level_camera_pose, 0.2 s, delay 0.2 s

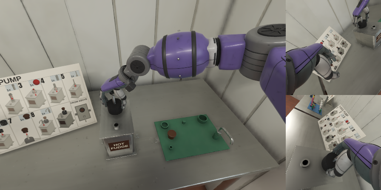R -110 385 382, 1 100 0, -96 1 29, 51, tips 15 13 124, 24 79 125, 6 79 125, -10 40 61. L -418 283 173, -1 100 0, -12 0 -99, 37, tips 15 -21 125, 24 -73 125, 6 -73 126, -10 -40 66. Base. Head -17 41. Camera 1417, 0 66 75, 100 0 0
R473596346501600500404501529051t500500500i500500500m500500500r500500500 L396571293499600500488500401037t500500500i500500500m500500500r500500500 B500500500 E500500

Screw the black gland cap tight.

R473596345501600500446501584036t501519497i499490499m500489498r500501496
